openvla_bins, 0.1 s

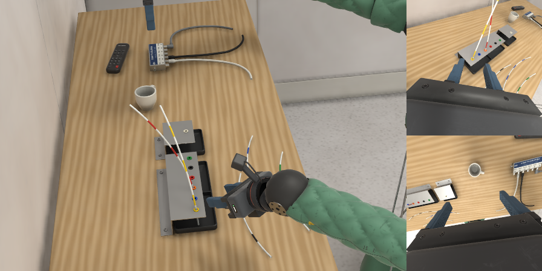R -140 -317 1784, 5 80 60, -10 -59 80, 110. L 39 127 1436, -58 9 81, 70 -45 56, 45. Camera 1101, -5 -80 -60

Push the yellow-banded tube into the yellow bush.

128 128 128 128 128 128 255 130 126 124 128 128 128 116
